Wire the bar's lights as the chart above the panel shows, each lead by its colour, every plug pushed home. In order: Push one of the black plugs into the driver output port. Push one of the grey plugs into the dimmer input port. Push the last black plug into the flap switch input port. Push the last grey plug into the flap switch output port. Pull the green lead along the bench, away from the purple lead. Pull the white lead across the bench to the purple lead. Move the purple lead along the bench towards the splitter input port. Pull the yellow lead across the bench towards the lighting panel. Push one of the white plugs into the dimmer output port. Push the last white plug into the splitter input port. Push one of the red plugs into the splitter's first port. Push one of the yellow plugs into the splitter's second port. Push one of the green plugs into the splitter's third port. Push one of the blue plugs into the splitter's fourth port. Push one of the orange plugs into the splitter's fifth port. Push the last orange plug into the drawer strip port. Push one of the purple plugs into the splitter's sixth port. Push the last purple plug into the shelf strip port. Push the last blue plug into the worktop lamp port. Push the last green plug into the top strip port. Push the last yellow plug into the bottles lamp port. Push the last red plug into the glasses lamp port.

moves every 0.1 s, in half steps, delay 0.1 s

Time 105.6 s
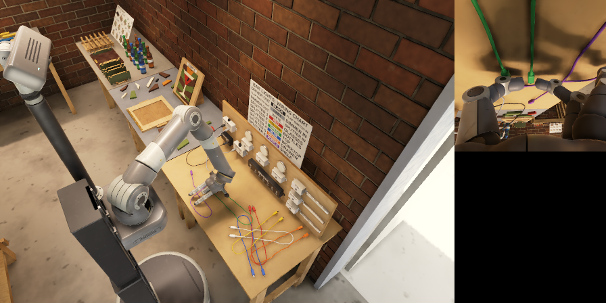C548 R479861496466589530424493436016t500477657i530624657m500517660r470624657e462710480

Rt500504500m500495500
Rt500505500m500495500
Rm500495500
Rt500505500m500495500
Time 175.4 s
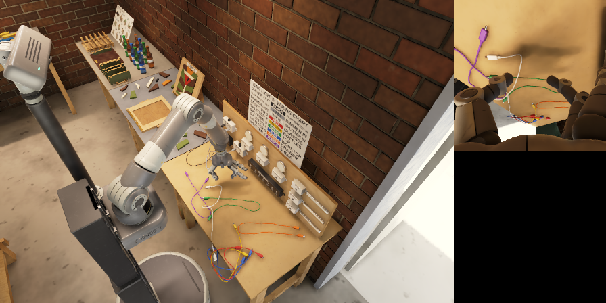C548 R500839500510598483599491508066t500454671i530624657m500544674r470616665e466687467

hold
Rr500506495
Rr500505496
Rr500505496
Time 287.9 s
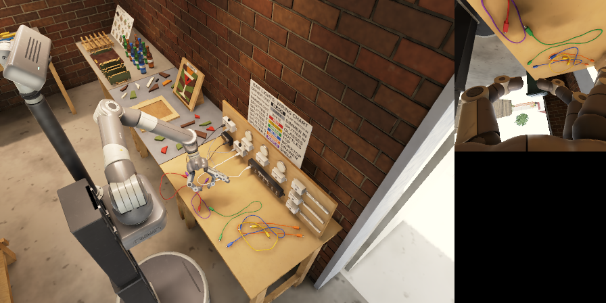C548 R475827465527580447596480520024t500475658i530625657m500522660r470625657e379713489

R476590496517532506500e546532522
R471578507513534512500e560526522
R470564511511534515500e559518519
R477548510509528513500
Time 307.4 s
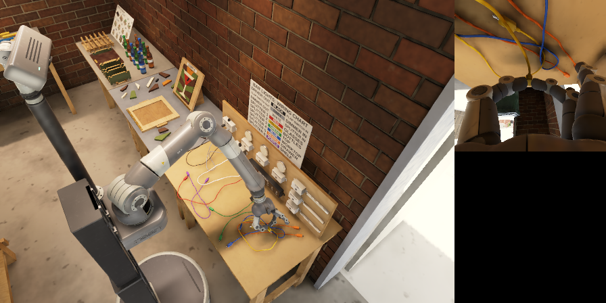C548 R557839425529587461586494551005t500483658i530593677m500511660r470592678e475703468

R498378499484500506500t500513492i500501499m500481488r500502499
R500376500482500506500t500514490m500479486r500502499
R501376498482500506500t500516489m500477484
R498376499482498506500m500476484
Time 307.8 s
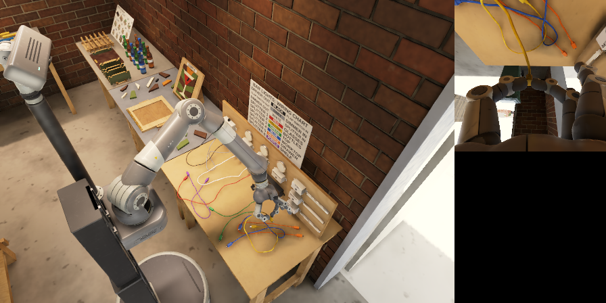C548 R557812424527583451586503552005t500483658i530594676m500511660r470593677e464690470

R498374499482498506500i500501500e452460508
R500376500483500504500
R500376500483498504500
R501376498480498505500
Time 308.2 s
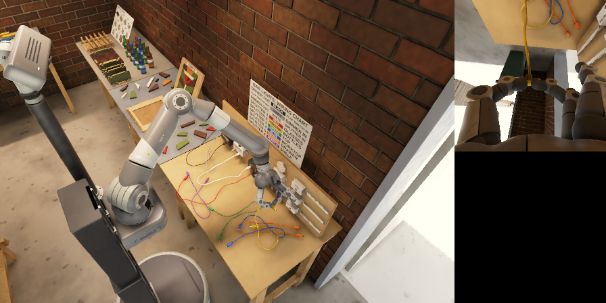C548 R556785424525578443584512553005t500483658i530595676m500511660r470594677e454680470

R499376498480498505500
R499376498482498506500
R499376498482498506500
R501374498480498505500
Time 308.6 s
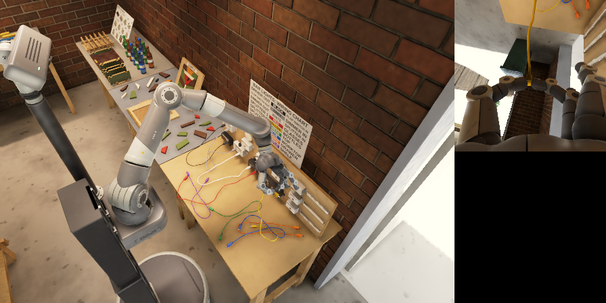C548 R556758423524571434582521553005t500483658i530595676m500511660r470594677e447672467

R500376500480498505500e476484498
R500376500483496504500e478486498
R498376499483496504500
R499374498482496506500
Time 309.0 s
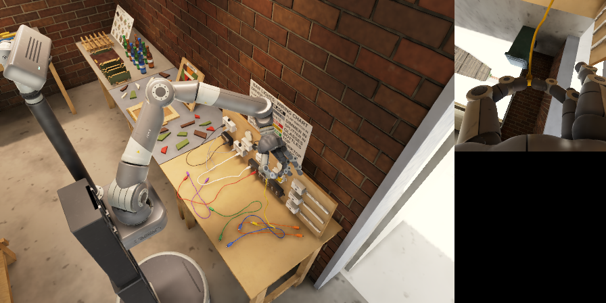C548 R555730423524563427580530552005t500483658i530595676m500511660r470594677e442667465

R501374498482496506500
R501374498481496503500
R499376498481496503500
R498376499482494506500
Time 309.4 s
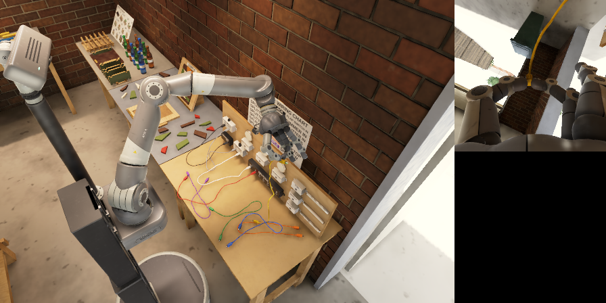C548 R555703422525555420576539551005t500483658i530595676m500511660r470594677e440663463

R499376498482494506500
R499380496483496504500
R499392498484496504500e508502500
R500418500489496503500e508504502
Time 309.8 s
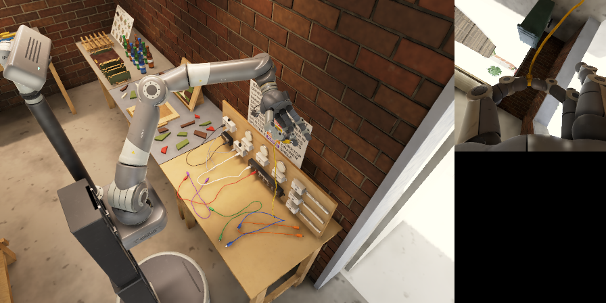C548 R554677422527547416572548550005t500483658i530595676m500511660r470594677e440661461

R500446500491498502500e506504500
R501474498
Rm500477485
Rt500513492i500498501m500482489r500499500
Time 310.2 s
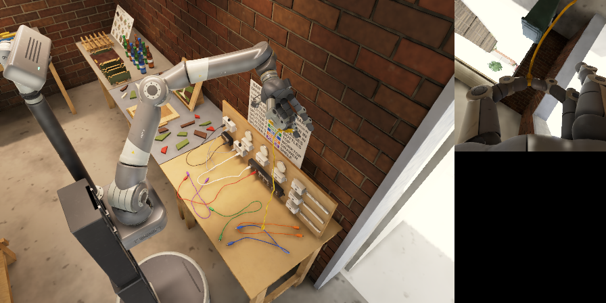C548 R554670422528544415571550549005t500483658i530595676m500511660r470594677e441662460

Rt500509494i500495502m500487493r500496502
Rt500508495i500497501m500490495r500498501
Ri500499500m500489494r500501500
Ri500502499
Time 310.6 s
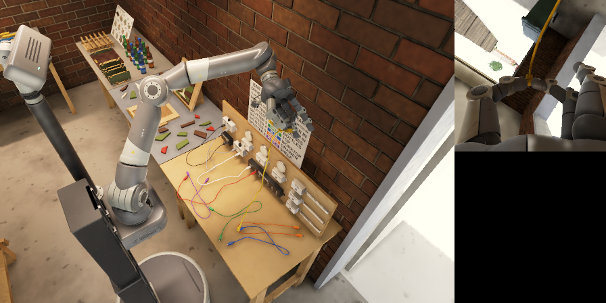C548 R554670422528544414572550549005t500483658i530591678m500512660r470592678e441662460

hold
hold
hold
R500500500
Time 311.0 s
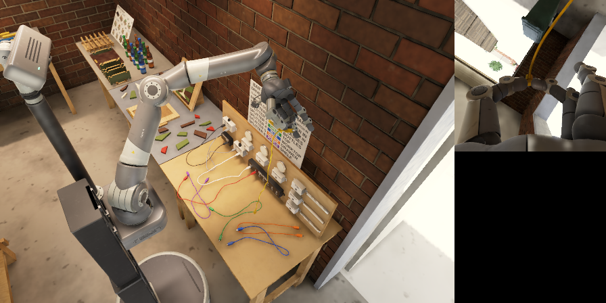C548 R554670422528544414572550549005t500483658i530593677m500512660r470593677e441662460

Ri500502499r500502499
hold
hold
hold
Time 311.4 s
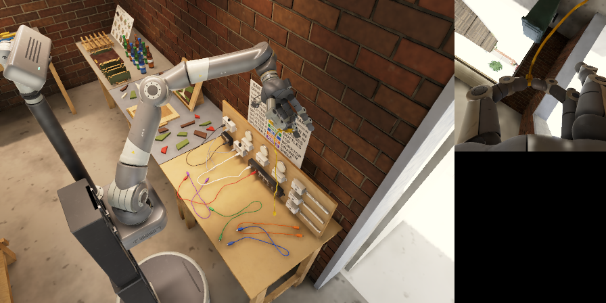C548 R554670422528544414572550549005t500483658i530594676m500512660r470594676e441662460

hold
hold
hold
hold
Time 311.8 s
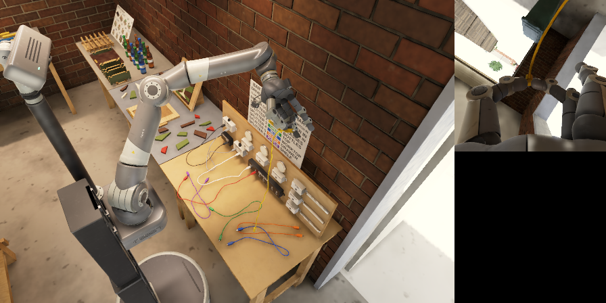C548 R554670422528544414572550549005t500483658i530594676m500512660r470595676e441662460

hold
hold
hold
hold
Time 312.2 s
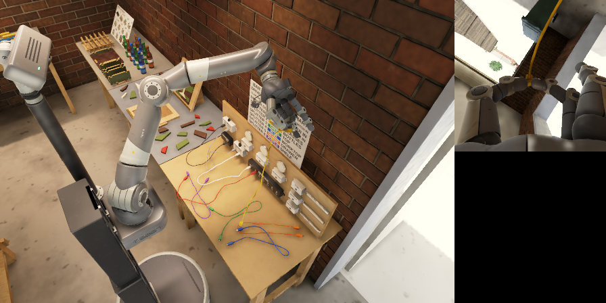C548 R554670422528544414572550549005t500483658i530594676m500512660r470595676e441662460

hold
hold
hold
hold
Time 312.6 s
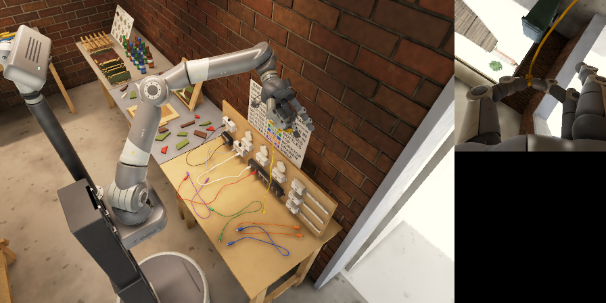C548 R554670422528544414572550549005t500483658i530594676m500512660r470595676e441662460

hold
hold
hold
hold
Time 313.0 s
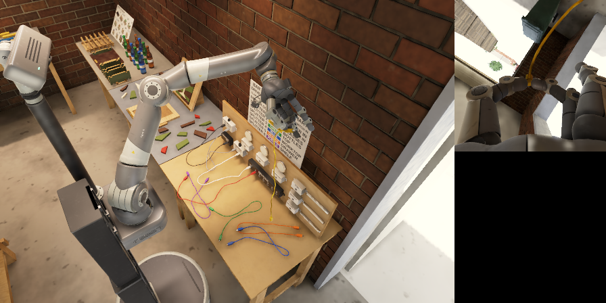C548 R554670422528544414572550549005t500483658i530594676m500512660r470595676e441662460

hold
hold
hold
hold
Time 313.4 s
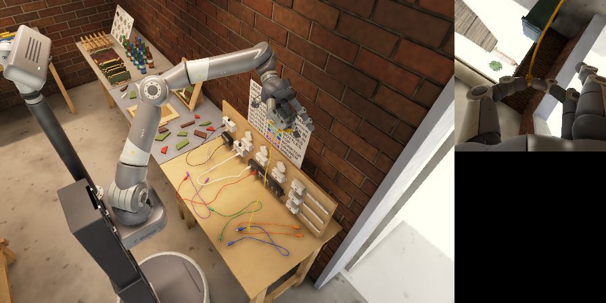C548 R554670422528544414572550549005t500483658i530594676m500512660r470595676e441662460

hold
hold
hold
hold
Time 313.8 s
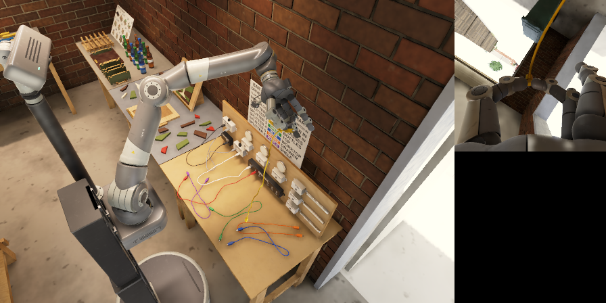C548 R554670422528544414572550549005t500483658i530594676m500512660r470595676e441662460

hold
hold
hold
hold
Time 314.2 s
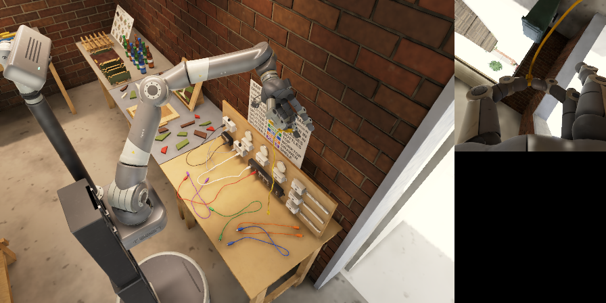C548 R554670422528544414572550549005t500483658i530594676m500512660r470595676e441662460

hold
hold
hold
hold
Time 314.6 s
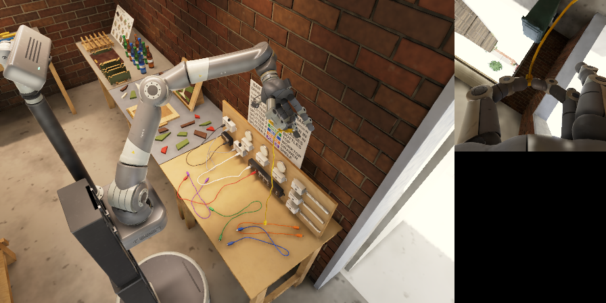C548 R554670422528544414572550549005t500483658i530594676m500512660r470595676e441662460

hold
hold
hold
hold
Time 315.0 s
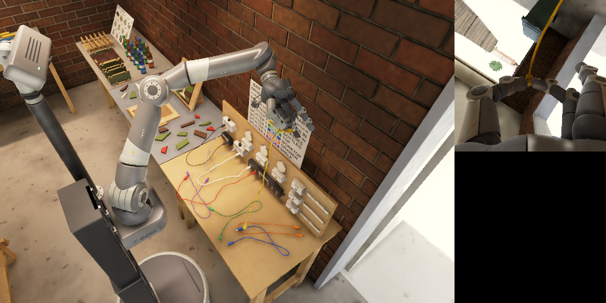C548 R554670422528544414572550549005t500483658i530594676m500512660r470595676e441662460

hold
hold
hold
hold
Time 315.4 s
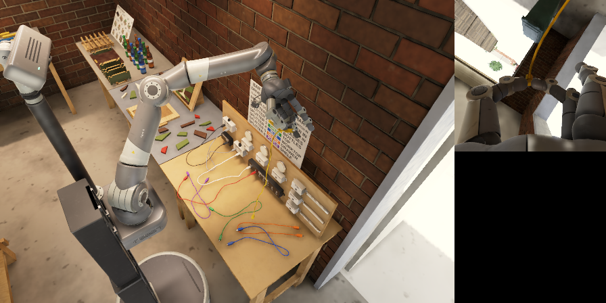C548 R554670422528544414572550549005t500483658i530594676m500512660r470595676e441662460

hold
hold
hold
hold
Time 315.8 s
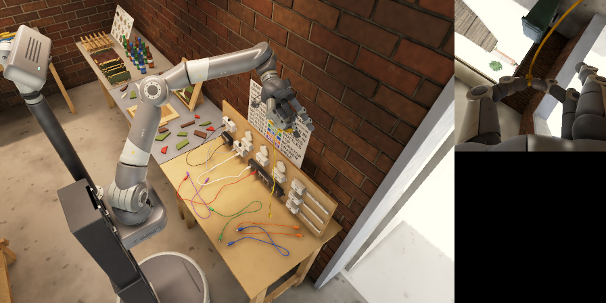C548 R554670422528544414572550549005t500483658i530594676m500512660r470595676e441662460

hold
hold
hold
hold
